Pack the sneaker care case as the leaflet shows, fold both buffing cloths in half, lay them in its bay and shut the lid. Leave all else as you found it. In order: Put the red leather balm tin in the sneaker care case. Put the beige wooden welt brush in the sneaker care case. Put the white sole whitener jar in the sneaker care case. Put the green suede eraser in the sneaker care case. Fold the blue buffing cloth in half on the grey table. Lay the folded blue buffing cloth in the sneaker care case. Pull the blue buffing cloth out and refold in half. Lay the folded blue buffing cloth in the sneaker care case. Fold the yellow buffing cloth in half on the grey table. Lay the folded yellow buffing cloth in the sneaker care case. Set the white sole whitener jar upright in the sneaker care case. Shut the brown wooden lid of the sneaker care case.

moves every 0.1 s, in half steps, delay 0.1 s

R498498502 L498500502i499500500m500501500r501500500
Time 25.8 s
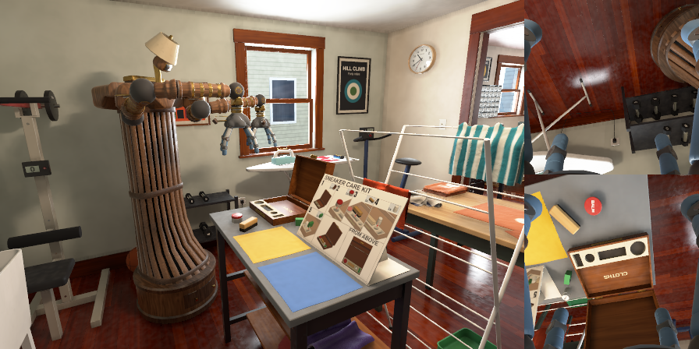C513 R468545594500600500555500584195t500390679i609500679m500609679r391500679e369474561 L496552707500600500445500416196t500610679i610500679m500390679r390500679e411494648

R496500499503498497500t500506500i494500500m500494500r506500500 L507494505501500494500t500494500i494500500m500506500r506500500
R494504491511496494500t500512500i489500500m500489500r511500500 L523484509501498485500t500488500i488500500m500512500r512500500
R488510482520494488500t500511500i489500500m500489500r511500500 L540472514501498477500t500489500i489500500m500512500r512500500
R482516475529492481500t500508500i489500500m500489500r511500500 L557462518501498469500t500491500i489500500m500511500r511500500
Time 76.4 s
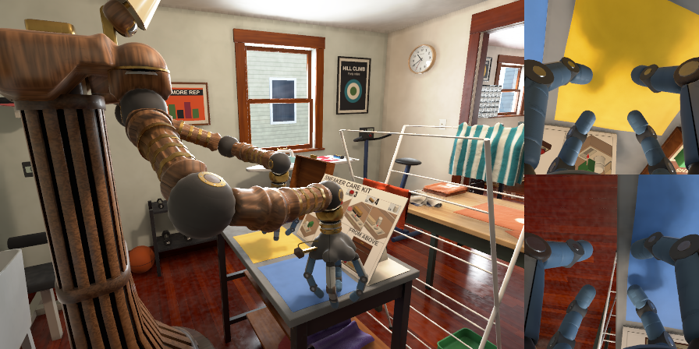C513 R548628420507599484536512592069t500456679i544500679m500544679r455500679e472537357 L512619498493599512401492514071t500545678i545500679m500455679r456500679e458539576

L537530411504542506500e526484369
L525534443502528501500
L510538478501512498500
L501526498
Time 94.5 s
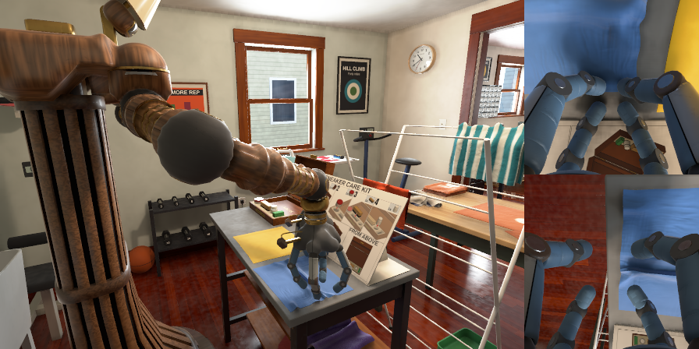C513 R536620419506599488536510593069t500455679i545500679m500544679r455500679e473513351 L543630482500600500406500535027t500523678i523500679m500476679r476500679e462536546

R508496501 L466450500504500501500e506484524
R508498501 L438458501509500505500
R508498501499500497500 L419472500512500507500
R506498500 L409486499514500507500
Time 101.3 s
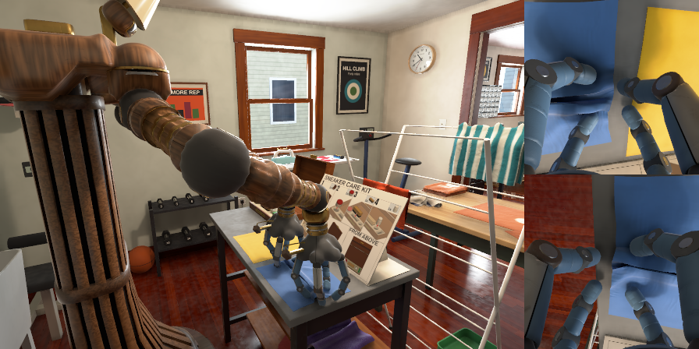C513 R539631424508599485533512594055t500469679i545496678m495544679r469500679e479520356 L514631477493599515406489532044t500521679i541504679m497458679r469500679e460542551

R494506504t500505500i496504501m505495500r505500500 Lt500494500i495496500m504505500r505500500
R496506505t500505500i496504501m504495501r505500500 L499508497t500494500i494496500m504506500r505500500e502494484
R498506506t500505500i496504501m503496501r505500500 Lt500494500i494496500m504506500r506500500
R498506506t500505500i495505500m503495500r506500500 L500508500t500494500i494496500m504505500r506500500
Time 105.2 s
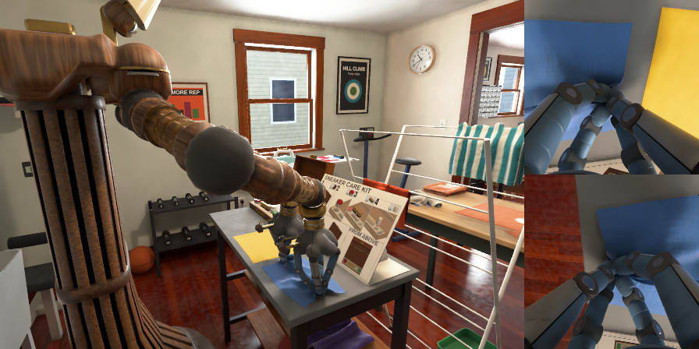C513 R537627429506599487533510594001t500495681i516501677m502516678r492504683e480518356 L516627472494599513406490532000t500502680i512498678m498486673r489497684e461539548

R497460503505500504500 L496460499492500497500e506484517
R499472502504500501500 L498472499
R500482500 L497482501498500499500
R498492499502500501500 L497492501t500483490i480502487m501507496r532503482
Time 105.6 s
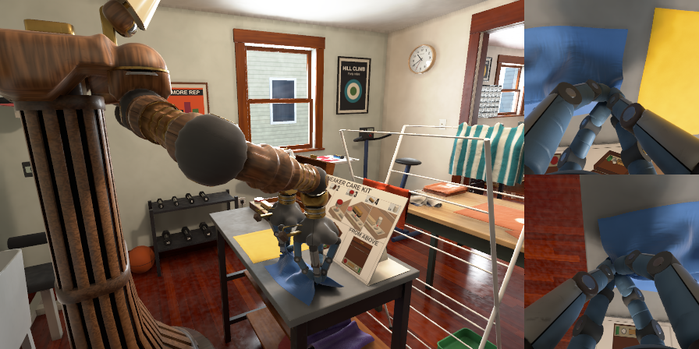C513 R537619429504600492533507594002t500494682i517501677m502516679r491504683e478514354 L516619472497600508406494533000t500503681i513498679m499485673r489497684e462536553

Lt500480489i477502485m501510494r536503479
Lt500478487i474502482m501513492r539503476
Lt500479488i475502484m501511494r537503478
Lt500483491i479502487m501508496r534504481
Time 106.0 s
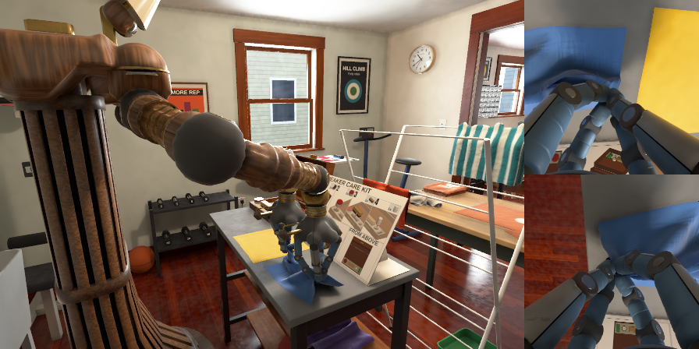C513 R537618429504600492533506594002t500494682i517501677m502516679r491504683e477514354 L516618472497600508406494533000t500502680i513498679m499485673r489496684e462536554

Lt500487493i484502491m501504499r528504486
L496502501t500490494i486502491m501503499r524504487
L493510502t500502499i496502496m501498502r510504493
L491520501t500515499i507502499m501493504r494503495
L489524502t500515498i510502500m501491505r491503495
L489522502t500517499i509501501r485502498
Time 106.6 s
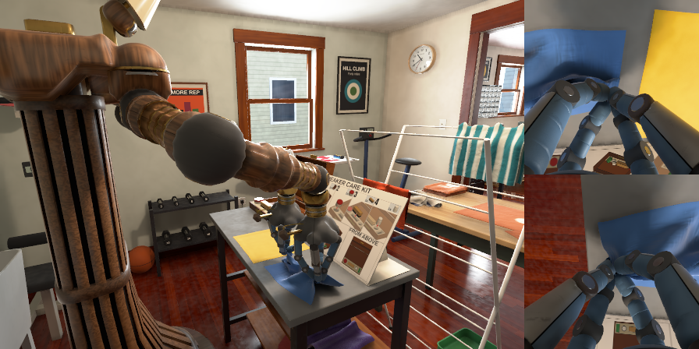C513 R537618429504600492533506594002t500494682i517501677m502516679r491504683e477514354 L515622472496600508406494533008t500509679i516499678m500481676r486499682e461538554

L491518501t500511500r491501499
L491512501t500506500
hold
L497498501
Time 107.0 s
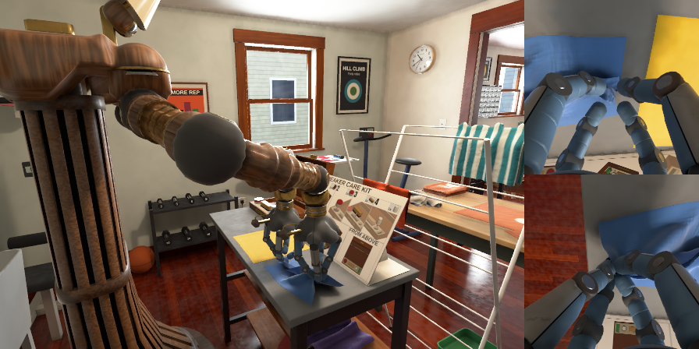C513 R537618429504600492533506594002t500494682i517501677m502516679r491504683e477514354 L514625472496600508406494533027t500523679i523500679m500476678r477500679e461540554

L497492501
L499478502
L501460503498500499500
L517458506494502498500e509478505
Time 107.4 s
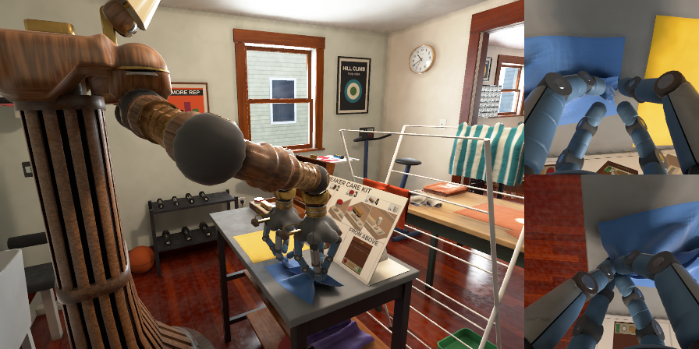C513 R537618429504600492533506594002t500494682i517501677m502516679r491504683e477514354 L514622472497600508406494533028t500524679i524500679m500476678r477500679e461538555

L544472514491502497500e506480506
L556488521489502496500e506490502
R497498501 L549502518491502495500
L530504511495502496500
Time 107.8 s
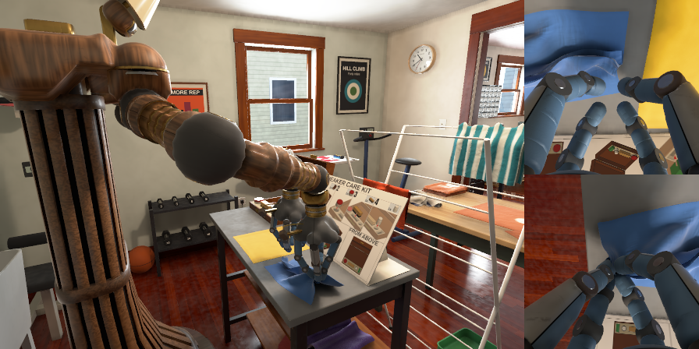C513 R537618429504600492533506594002t500494682i517501677m502516679r491504683e477514354 L524617475499600502406499534028t500524679i524500679m500476678r477500679e462536558

hold
L497498501
hold
hold
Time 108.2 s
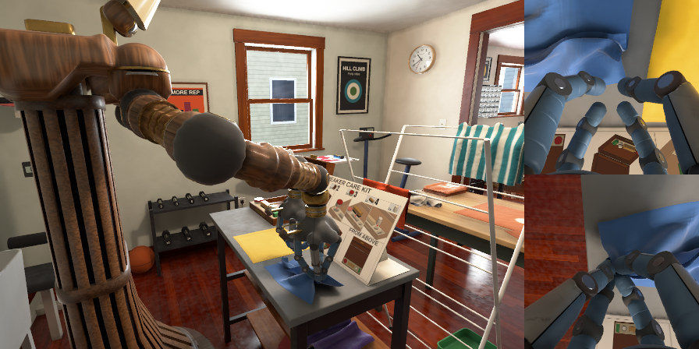C513 R537618429504600492533506594002t500494682i517501677m502516679r491504683e477514354 L526618476500600500406500535028t500524679i524500679m500476678r477500679e462536558

L500516500
L503534499
L503544499
L502544501
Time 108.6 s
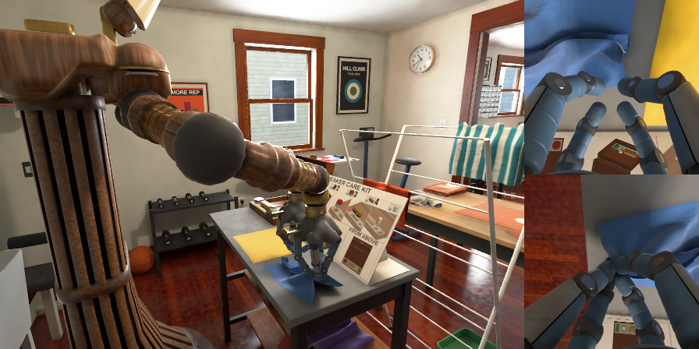C513 R537618429504600492533506594002t500494682i517501677m502516679r491504683e477514354 L527622475500600500406500535028t500524679i524500679m500476678r477500679e462538556

L497538501
L497528501e497506486
L497516501
L499508502
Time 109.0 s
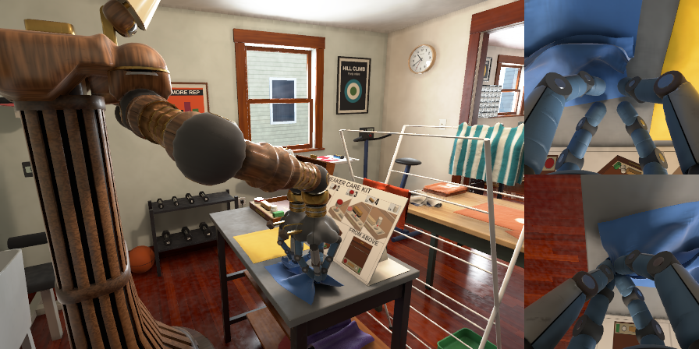C513 R537618429504600492533506594002t500494682i517501677m502516679r491504683e477514354 L528631475500600500406500535028t500524679i524500679m500476678r477500679e460541554

L507502505
L516500508
L521500508
L523500508t500499500
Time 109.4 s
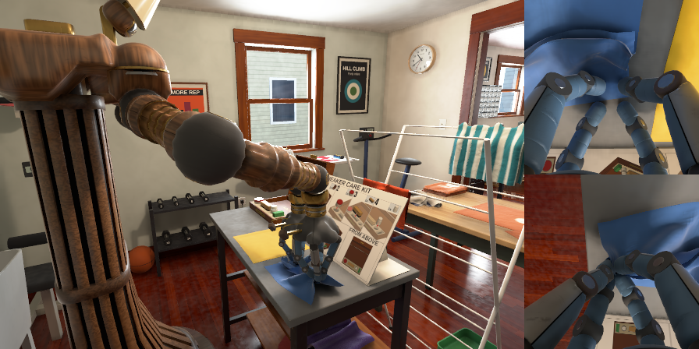C513 R537618429504600492533506594002t500494682i517501677m502516679r491504683e477514354 L530632476500600500406500535029t500525679i524500679m500476678r477500679e461541551

L523500508
L522500510t500498500
L520500509
L518498509
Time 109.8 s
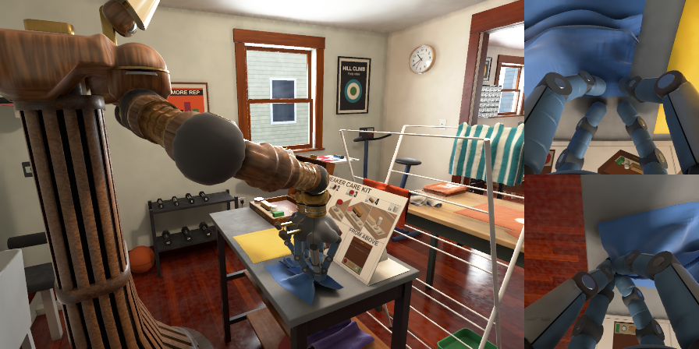C513 R537618429504600492533506594002t500494682i517501677m502516679r491504683e477514354 L535632478499600500406499535029t500525679i524500679m500476678r477500679e461540549

L512494509t500498499
L502486505
L496464501t500500499
L488444498t500501500e507476515
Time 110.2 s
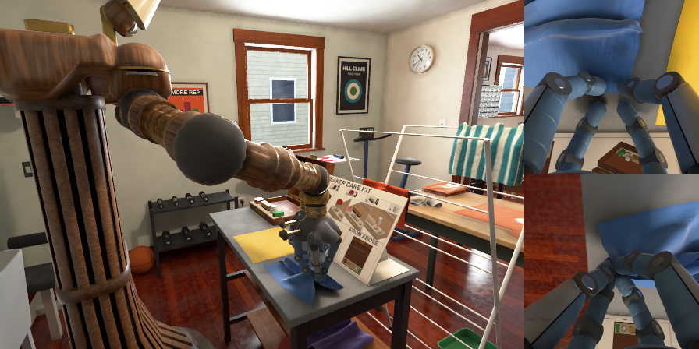C513 R537618429504600492533506594002t500494682i517501677m502516679r491504683e477514354 L538630479500600500406500535027t500523678i524500679m500476678r477500679e462538549

L456446486e507482528
L425460473e498500533
L403482463e495514526
L395498460e491518518
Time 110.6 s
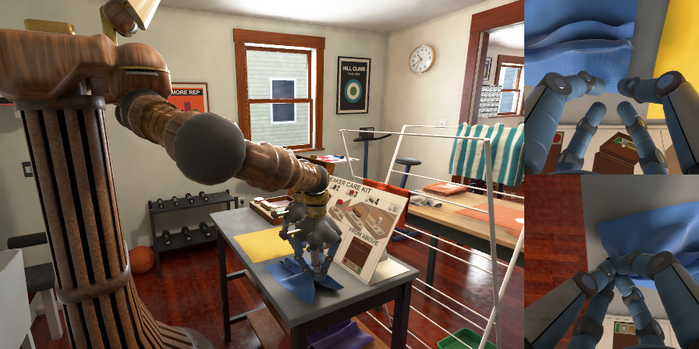C513 R537618429504600492533506594002t500494682i517501677m502516679r491504683e477514354 L527620475501600500406501535028t500523678i524500679m500476678r477500679e462537558

L395504460
L401508462
L425528473
L452542485
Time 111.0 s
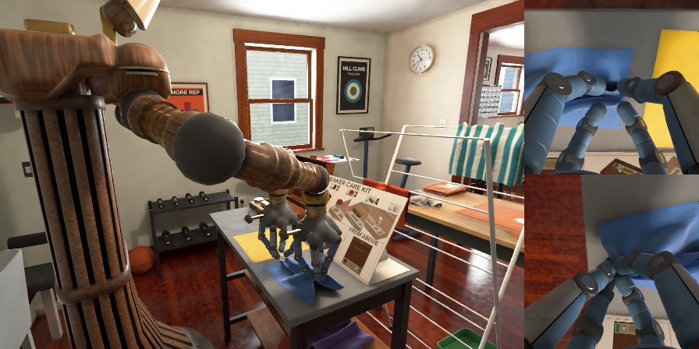C513 R537618429504600492533506594002t500494682i517501677m502516679r491504683e477514354 L506622466501600500406501535028t500523678i524500679m500476678r477500679e459543560

L477546494e491520488
L492538497e495510490
L497524501
L494512500
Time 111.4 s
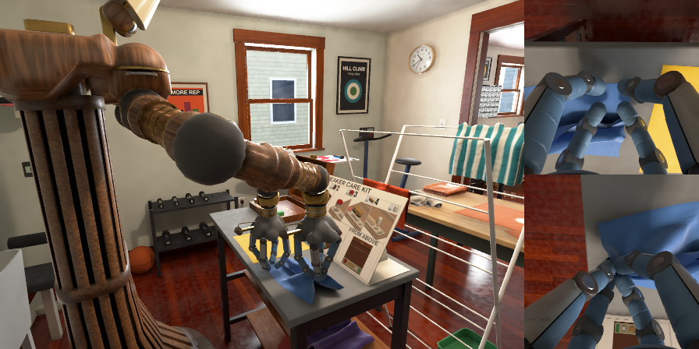C513 R537618429504600492533506594002t500494682i517501677m502516679r491504683e477514354 L502631465500600500406500535028t500523678i524500679m500476678r477500679e458546558

L488504493
L477500487
L473500482
L473502482
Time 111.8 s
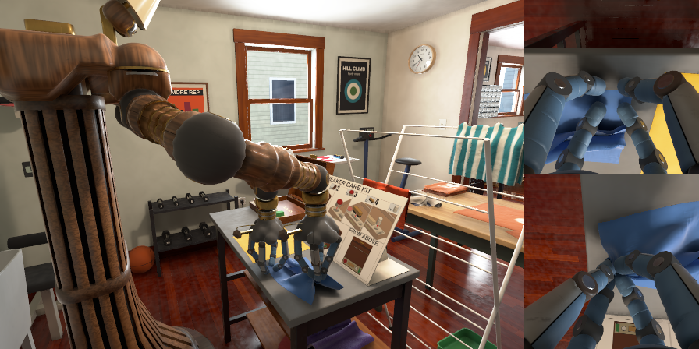C513 R537618429504600492533506594002t500494682i517501677m502516679r491504683e477514354 L499632463500600501406500535028t500523678i524500679m500476678r475499679e457547557

L472502483
L472500483
L480496491r503504499
L492488497r503503499
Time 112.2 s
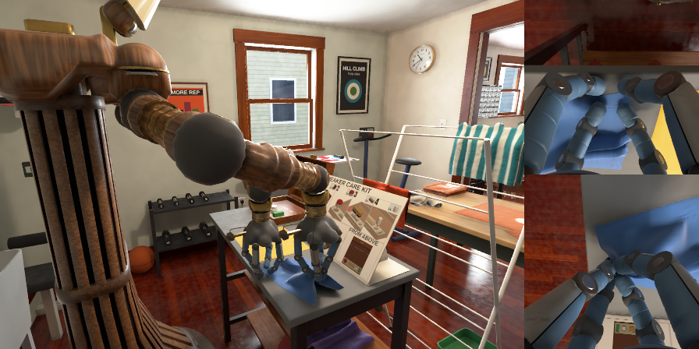C513 R537618429504600492533506594002t500494682i517501677m502516679r491504683e477514354 L495632459501600501406500535028t500523678i524500679m500476678r475499679e457549556

L499466502e508482503
L502444505r500499500e514470503
L523440523506500502500e517462500
L546448544512500507500r499499500e518458492
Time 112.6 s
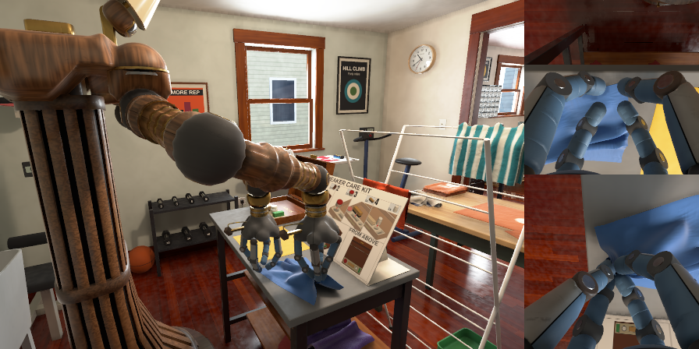C513 R537618429504600492533506594002t500494682i517501677m502516679r491504683e477514354 L495623460500600501406500535028t500523679i524500679m500476678r477501679e459543557

L562466557516500508500e517460483
L565486560516500508500e515466476
L554496550515500505500
L538496535511500504500
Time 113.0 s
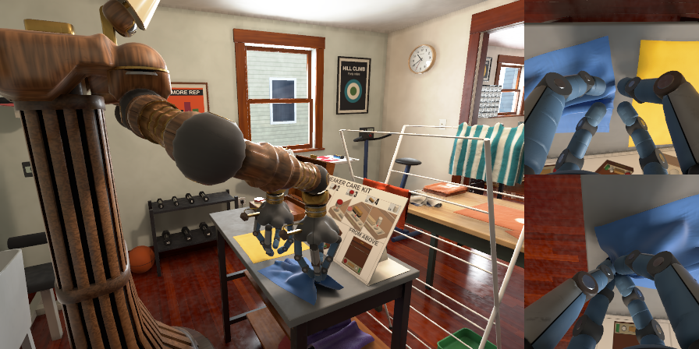C513 R537618429504600492533506594002t500494682i517501677m502516679r491504683e477514354 L509618473494599512407490534028t500523678i524500679m500476678r476500679e462536555

L515498518
L502498507
hold
hold
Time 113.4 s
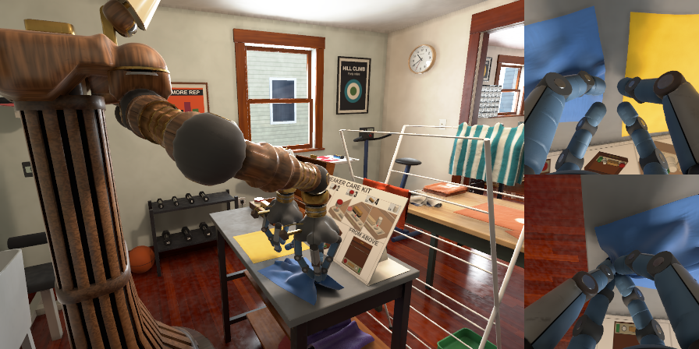C513 R537618429504600492533506594002t500494682i517501677m502516679r491504683e477514354 L512618476492599515407488534028t500523679i524500679m500476678r476500679e463535554

L501512498t500504500i503500500m500497500r497500500
L502524494t500509500i509500500m500491500r491500500
L499522496t500514500i514500500m500486500r486500500
L498512499t500516500i517500500m500483500r483500500
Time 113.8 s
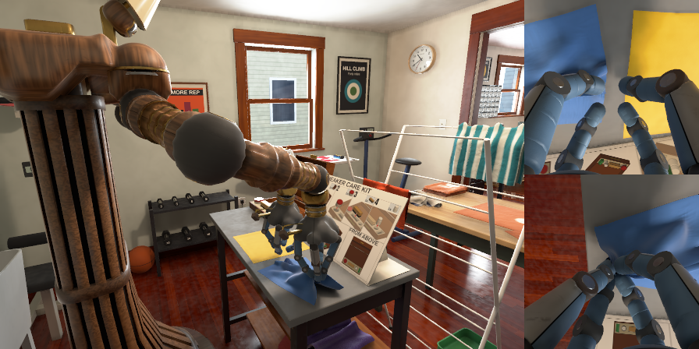C513 R537618429504600492533506594002t500494682i517501677m502516679r491504683e477514354 L513621476493599516407488534035t500527678i526500679m500474678r474500679e462536552

L497508501t500515500i516500500m500484500r484500500
L497510501
L497510501
L497508501
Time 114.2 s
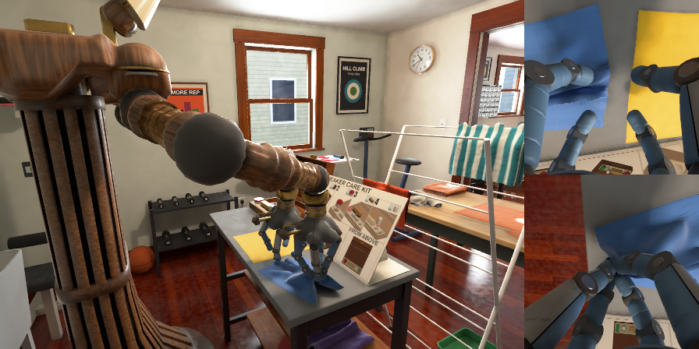C513 R537618429504600492533506594002t500494682i517501677m502516679r491504683e477514354 L513624475493599516407488534073t500546679i545500679m500454678r454500678e462538551

L497510501
L496512501
L496512501
L497510501
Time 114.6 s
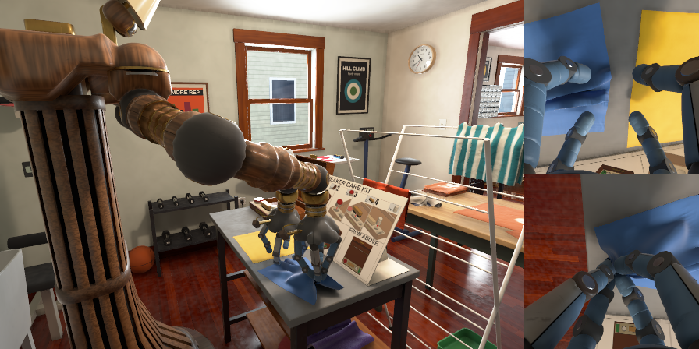C513 R537618429504600492533506594002t500494682i517501677m502516679r491504683e477514354 L513627475493599516407488534074t500547679i547500679m500453678r453500679e461539551

L497510501
L497510501
L497508501
L497508501
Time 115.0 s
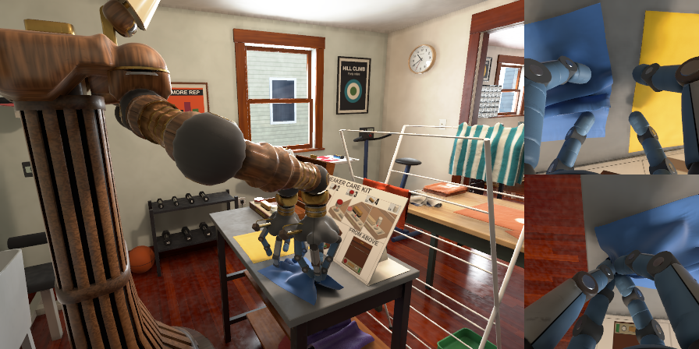C513 R537618429504600492533506594002t500494682i517501677m502516679r491504683e477514354 L513629475493599516407488534074t500547679i547500679m500453678r453500679e461541550

L497508501
L497508501e502496488
L497506501
Lm501500501
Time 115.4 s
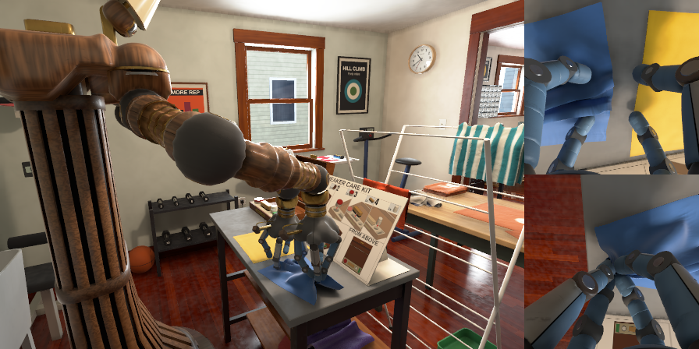C513 R537618429504600492533506594002t500494682i517501677m502516679r491504683e477514354 L513631475493599515407488534074t500547679i546501678m499454678r453500679e461541550

Li501499501
hold
Lt500498500i499499501m501501501r502500500
L496506501t500496501i497499501m501503501r504500501
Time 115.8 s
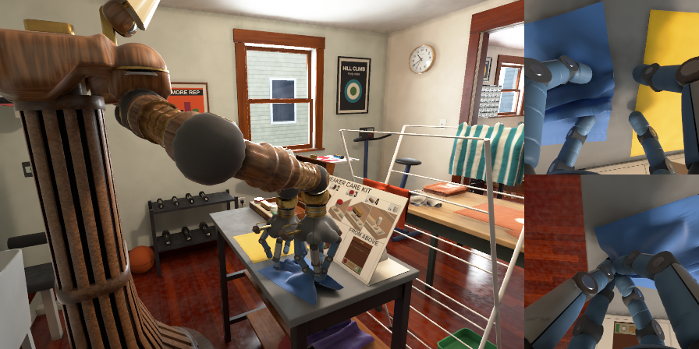C513 R537618429504600492533506594002t500494682i517501677m502516679r491504683e477514354 L513631475493599515407488534073t500547679i546501678m499454678r453500679e461540550

L496506499t500496500i496499500m501504500r504500500
L498508499t500495500i496498500m501504500r505500500
L498508499t500494500i495498500m502505500r506500500
L496508499
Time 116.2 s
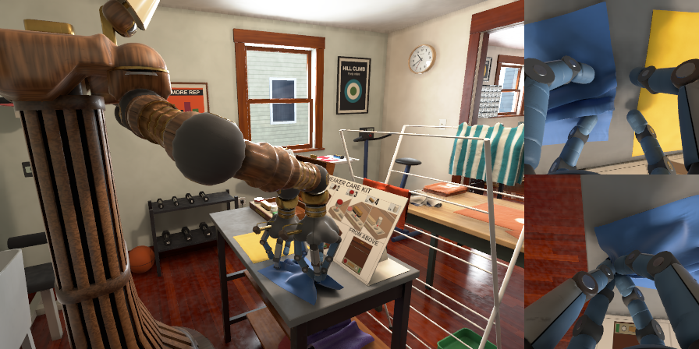C513 R537618429504600492533506594002t500494682i517501677m502516679r491504683e477514354 L514631475493599515407489534065t500542679i544503678m497457678r458500679e461540549

L496508499t500495500i496497500m503504500r505500500
L496508499t500495500i496497500m504504500r505500500
L496508499t500495500i496497501m504504501r505500500
L496508499t500495500m504504501r505500500
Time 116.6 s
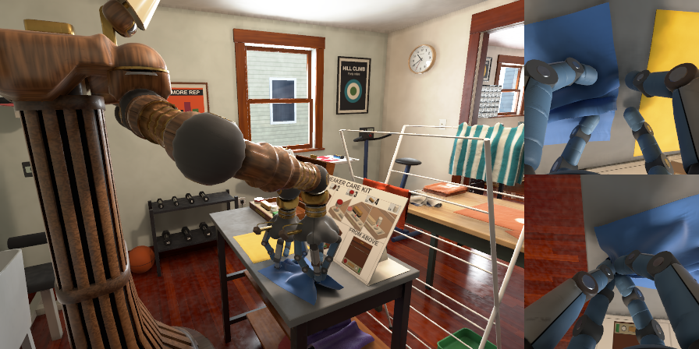C513 R537618429504600492533506594002t500494682i517501677m502516679r491504683e477514354 L514631474493599515407489534054t500534679i540504678m496460678r465500679e461540548

L496508499t500495500i496496501m504504501r506500500
L497510497t500495500i495495500m505505500r506500500
Lt500495500i494495500m505506500r506500500
L496510499t500495500i495495500m505506500r506500500
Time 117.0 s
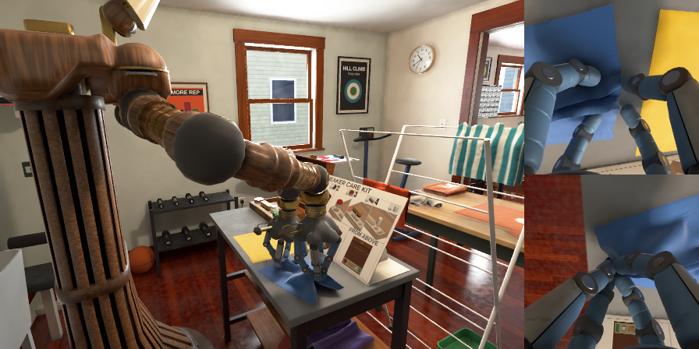C513 R537618429504600492533506594002t500494682i517501677m502516679r491504683e477514354 L515631473493599515407489534046t500529679i536505679m495464679r471500679e461540547

L498510499t500495500i495495500m505505500r506500500
L496510499t500495500i495495500m505505500r506500500
L494510498t500495499i495495500m506505500r506500499
L494510498t500494499m506505500r506500499
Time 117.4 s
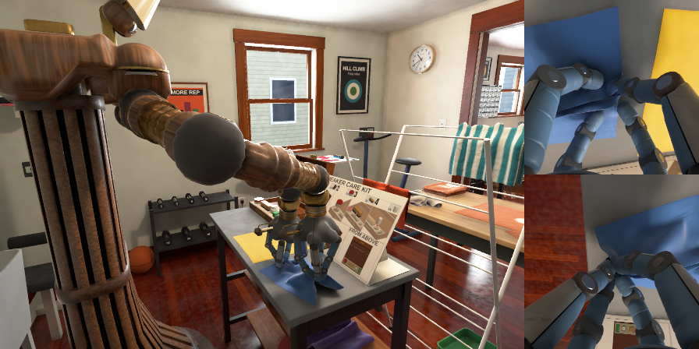C513 R537618429504600492533506594002t500494682i517501677m502516679r491504683e477514354 L515631472493599515407489534033t500522679i530505678m494469678r478500679e461540546

L496510499t500495500i496495501r506500500
L497510497t500496500i496496500m505504500r505500500
L497510497t500496500i496496501m505504501r505500500
L498510499t500495500i497496501m504503501r506500500
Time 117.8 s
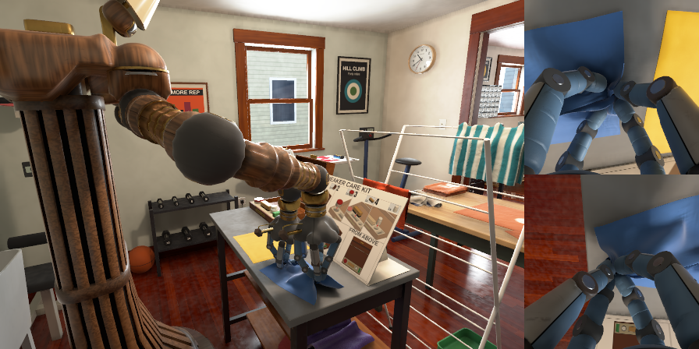C513 R537618429504600492533506594002t500494682i517501677m502516679r491504683e477514354 L515632471493599515407488534023t500516679i525505678m495474678r484500679e461540544

L498510499t500495500i497495501m505503501r506500500
L498510499t500495500i496494500m505504500r506500499
L498512499t500495500i496494501m505504501r507500499
L496512499t500494500i496494501m505504501r508500501
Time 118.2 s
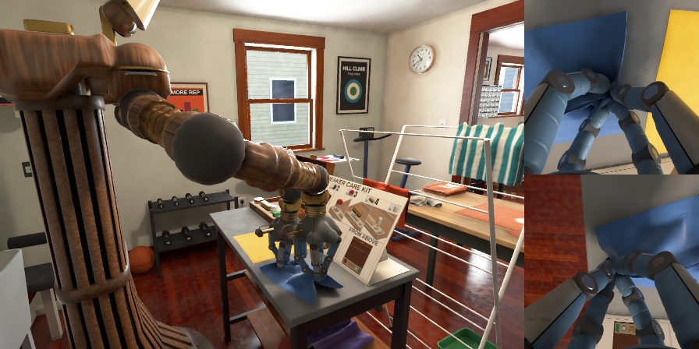C513 R537618429504600492533506594002t500494682i517501677m502516679r491504683e477514354 L516632470493599515407488534014t500511680i521506678m495478678r489500680e461540543

L496512499t500493500i496494501m505504501r509500501
L497512497t500491499i495494500m505505500r509500498
Lt500490498i494497500m503506500
Li494498500m502506500
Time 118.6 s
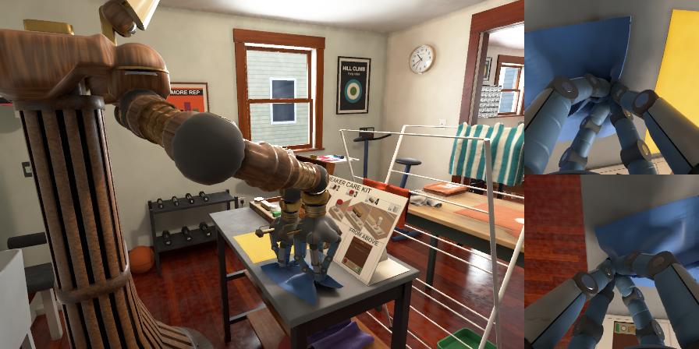C513 R537618429504600492533506594002t500494682i517501677m502516679r491504683e477514354 L516631470493599516407488534011t500511683i518502679m497481679r492500683e461540542

L496516501t500490496i497498499m503503499
Lt500480490i485497491m503515491r522500489
Lt500470484i472497482m503528482r536500478
Lt500464478i464497474m503536474r545500468
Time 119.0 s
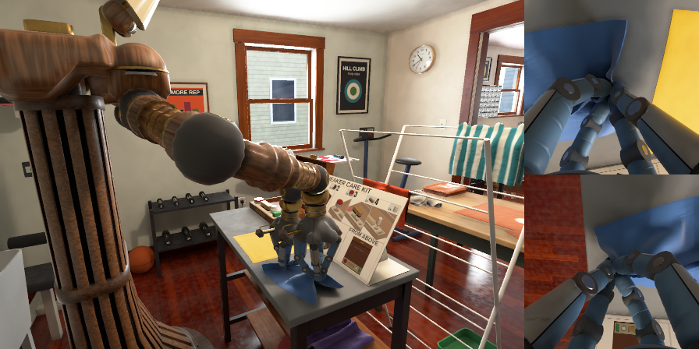C513 R537618429504600492533506594002t500494682i517501677m502516679r491504683e477514354 L516632470493599516407488534006t500509683i515500678m500484678r492499683e460540541

Li467500476m500533477
hold
hold
hold
hold
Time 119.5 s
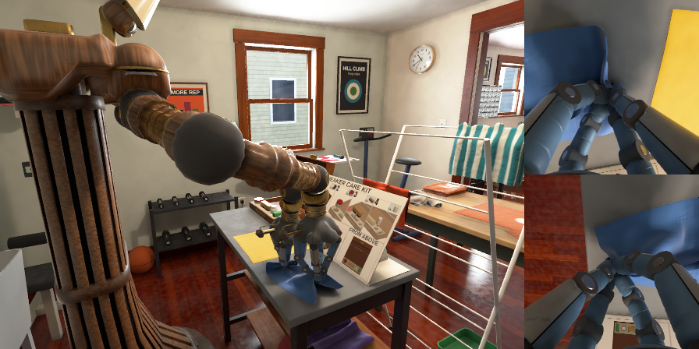C513 R537618429504600492533506594002t500494682i517501677m502516679r491504683e477514354 L516632470493598516407488534004t500508683i510498676m501485678r493498682e460540541

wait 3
L496512499
L496508499
L496502499496502499500
L497494497
L498486495496500499500i472502479
L498470495495500496500
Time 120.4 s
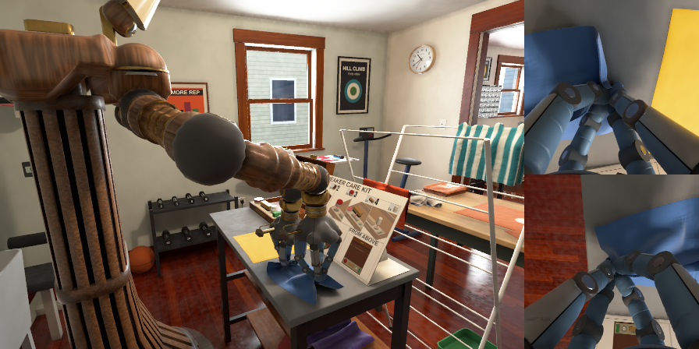C513 R537618429504600492533506594002t500494682i517501677m502516679r491504683e477514354 L516631470493599515407488535003t500508683i510497676m502485678r494497682e461540542

L497458497493500495500t500469481i475503482m498529480r539503473
L497454501492500497500t500475487i483503489m498521487r531503482e506482524
L497458501492500497500t500481490i489503493m498515492r523503487e508482520
L497470501494500498500
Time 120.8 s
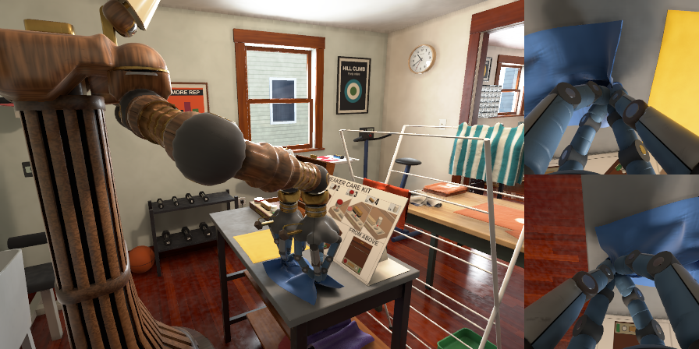C513 R537618429504600492533506594002t500494682i517501677m502516679r491504683e477514354 L516622468496599510407493535003t500508683i510497676m502485678r494497682e462536549

L496482499
hold
L497496501
hold
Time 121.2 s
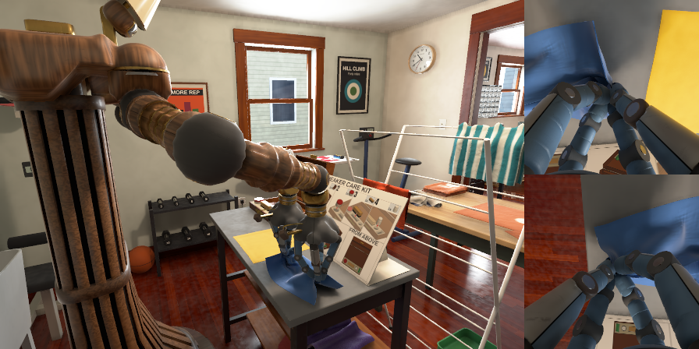C513 R537618429504600492533506594002t500494682i517501677m502516679r491504683e477514354 L516619468497600508407494535004t500509683i510497676m502485678r494497682e463536550

hold
hold
hold
hold
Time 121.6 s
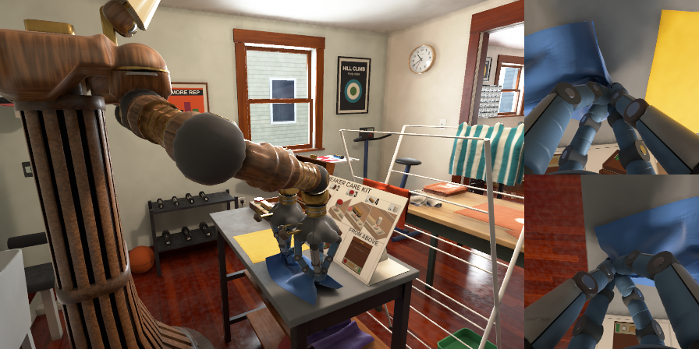C513 R537618429504600492533506594002t500494682i517501677m502516679r491504683e477514354 L516619468497600508407494535004t500509683i510497676m502485678r494497682e462536550

hold
hold
hold
R491472512 L491472512498500499500
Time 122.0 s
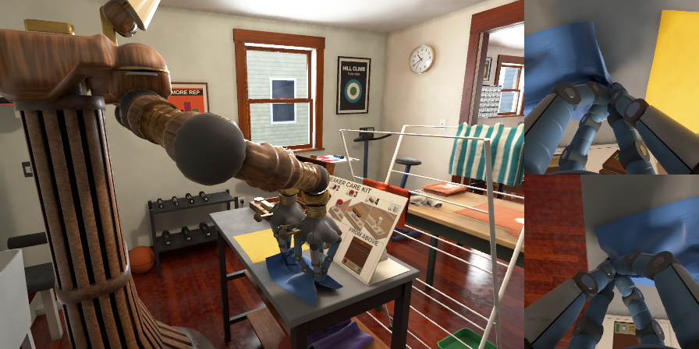C513 R537618429504600492533506594002t500494682i517501677m502516679r491504683e477514354 L516619468497600508407494535004t500509683i510497676m502485678r494497682e462536550

R487444525e511474504 L487444525
R478424543e523462513 L480424542t500479489i487503492m498517490r525503486
R469420561t500519490i484499491m498480488r528496484e530464517 L472418558t500476487i484503490m498520488r529503483
R462432580t500518490i485499491m498481489r526496485e541478528 L463426578t500473485i481503487m498523485r533503479
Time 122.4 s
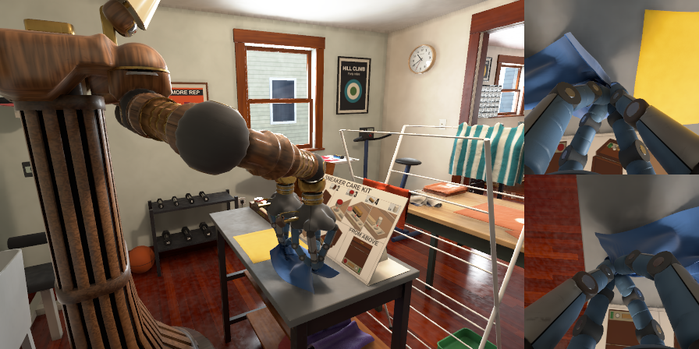C513 R534606436504600492533506594002t500494682i517501677m502516679r491504683e481506355 L513607475497600507406495535004t500508683i510497676m502485678r494497682e463531563

R456448597t500521488i482499489m498478486r530496482e556492544 L457444595t500471483i478503484m498526482r536503476
R450470609t500523486i479499487m498475484r534496479e567508556 L452468608t500468481i475503482m498529480r540503473
R446488614t500526485i476499485m498472482r538496476e575516570 L449488618t500466479i472503479m498532477r543503469
R444496618t500528483i473499482m498469479r541496473 L445498621e458510610
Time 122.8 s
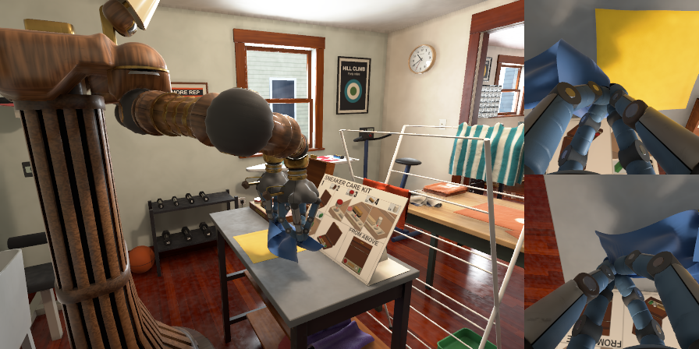C513 R524596457504600492533506594001t500495682i517501677m502515679r491504683e495506367 L504596496498600507406496535004t500508683i509497676m502485678r494497682e457531588

R444498618t500530481i470499479m498466476r544496469 L445498621r542503470e450508607
R445498616500502500500t500531481r545496469 L446498619e446504602
R443498615 L444500618e442484607
R445496616 L445498621e440462606
